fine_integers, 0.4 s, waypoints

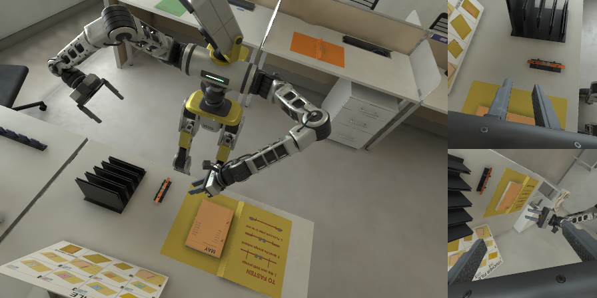R 369 -316 334, 16 87 -46, -69 43 58, 110. L 497 74 217, 19 -65 -74, -97 -3 -23, 30. Base. Camera 910 161 1064, -59 -3 -80, -29 94 17
36919,-31642,33397,-7672,21778,12221,11000,49712,7351,21711,18206,-19303,9200,2987,0,0,0

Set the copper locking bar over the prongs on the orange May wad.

36903,-31663,33370,-7672,21774,12222,11000,48963,3701,18533,23037,-15642,7392,2986,23,8,3
